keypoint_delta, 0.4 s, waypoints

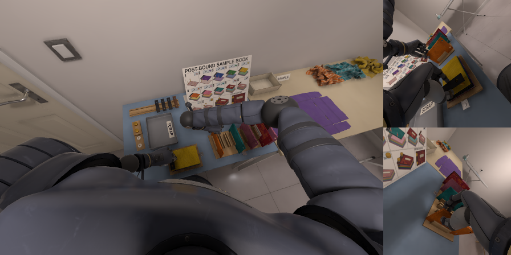R 122 630 304, 20 98 -4, 95 -19 26, 17, tips 15 31 124, 23 62 125, 6 63 125, -9 40 66, -21 39 59. L -106 668 151, 16 96 22, -94 21 -26, 10, tips 15 -29 124, 16 -65 125, 7 -43 68, -10 -41 61, -21 -41 55. Base. Head 13 63. Camera 735, 0 89 45, 100 0 0

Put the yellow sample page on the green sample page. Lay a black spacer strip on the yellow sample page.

R501500501494500497502499499t500500500i500501500m501500500r500500500l500500500 L499516500510498502491502497t500496499i500504499m500500500r501500499l501500500 B500500500
